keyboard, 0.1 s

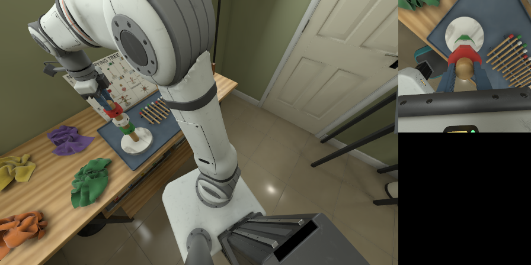R -351 369 376, 0 100 0, -18 0 98, 31. Base. Camera 673, 0 84 55, 100 0 0

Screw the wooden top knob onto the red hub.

> e7 x31
